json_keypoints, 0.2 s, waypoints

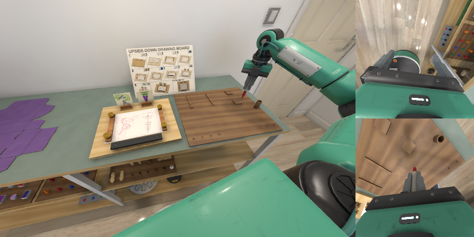R 488 -581 157, -1 2 -100, -80 -60 0, 11. L 200 602 44, 0 -1 -100, 98 -19 0, 110. Base. Head -23 46. Camera 126 -32 485, 64 -27 -72, -39 -92 0
{"right": {"points": [489.3, -584.1, 277.3, 500.1, -571.9, 157.4, 475.1, -590.6, 157.3]}, "left": {"points": [199.5, 603.2, 164.5, 263.3, 589.4, 44.6, 135.7, 614.0, 44.3]}, "base": [0.0, 0.0, 0.000], "head": [-0.404, 0.797]}

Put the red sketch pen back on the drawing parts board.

{"right": {"points": [472.1, -634.5, 276.9, 478.4, -626.3, 156.9, 461.9, -637.5, 156.9]}, "left": {"points": [199.5, 603.1, 164.5, 263.3, 589.3, 44.6, 135.6, 613.9, 44.4]}}
